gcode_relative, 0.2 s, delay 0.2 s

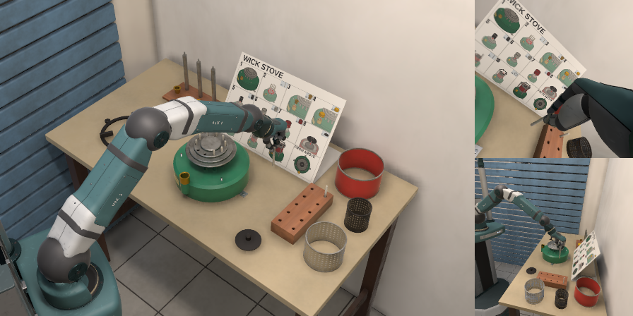R 747 189 205, 7 2 -100, 97 25 7, 0, tips 15 36 124, 16 54 126, 7 44 64. Base. Camera -6 -870 1427, 36 61 -70, 86 -51 0

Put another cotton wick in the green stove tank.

G91 G1 X-34.1 Y32.1 Z13.4 A0.1 B0.1 C3.6 S0.3
